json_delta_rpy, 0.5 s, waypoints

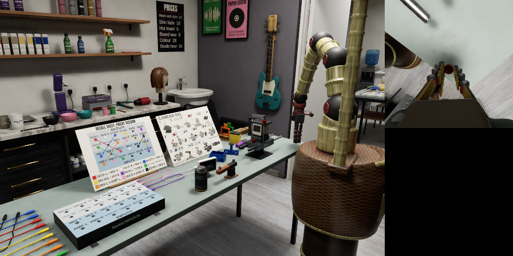R 362 -457 53, 0 -1 -100, 61 -80 1, 23. Base. Camera -240 1340 629, 61 -74 -27, -77 -64 -1

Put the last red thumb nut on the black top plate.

{"arm": {"position": {"x": 39.8, "y": 76.7, "z": 182.9}, "rotation": {"roll": 0.7, "pitch": 0.0, "yaw": -1.3}, "grip": 0.09}, "base": {"forward": -0.1, "left": -0.2, "turn_left": 0.0}}
